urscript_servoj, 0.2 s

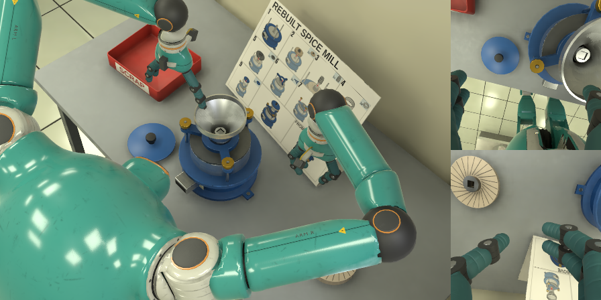R joints 98 73 -81 109 102 -84 -34, 440 -239 203, 0 0 -100, 0 100 0, 37, tips 0 -28 145, 12 26 147, -12 26 147. L joints 122 61 -94 111 -65 80 -19, 400 121 275, 1 1 -100, 2 -100 -1, 126, tips 0 75 146, 12 -74 147, -12 -74 146. Torso joints 479. Base. Camera -293 -529 1382, 46 34 -82, 60 -80 1
servoj([1.7090, 1.2767, -1.4197, 1.8960, 1.7755, -1.4643, -0.6005]) # right
rq_move(181) # right
set_thumb([0.000, -0.028, 0.145]) # right
set_index([0.012, 0.026, 0.147]) # right
set_middle([-0.012, 0.026, 0.147]) # right
servoj([2.1358, 1.0664, -1.6412, 1.9410, -1.1265, 1.3903, -0.3266]) # left
rq_move(0) # left
set_thumb([0.000, 0.075, 0.146]) # left
set_index([0.012, -0.074, 0.147]) # left
set_middle([-0.012, -0.074, 0.146]) # left
set_torso([0.479])
set_base([0.000, 0.000, 0.0000])

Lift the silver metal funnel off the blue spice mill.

servoj([1.7062, 1.2758, -1.4208, 1.8948, 1.7752, -1.4625, -0.6019]) # right
rq_move(180) # right
set_thumb([0.000, -0.027, 0.146]) # right
set_index([0.012, 0.027, 0.147]) # right
set_middle([-0.012, 0.027, 0.147]) # right
servoj([2.1622, 0.9197, -1.6387, 1.8214, -1.0953, 1.3838, -0.2994]) # left
set_middle([-0.012, -0.074, 0.147]) # left
